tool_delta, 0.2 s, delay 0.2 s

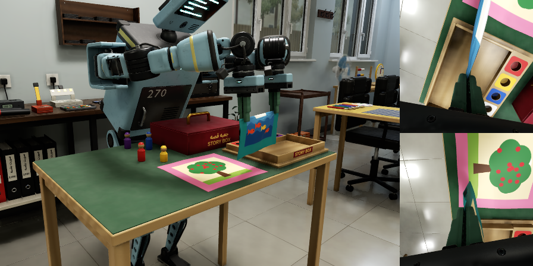R 135 170 933, 7 100 -6, -78 9 62, 3. L 259 170 1091, 6 100 -7, -78 9 63, 3. Base. Camera 343, 0 23 97, 100 -1 0

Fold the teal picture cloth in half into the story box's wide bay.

R404481500522503512502 L405461501522503511503 B500500500
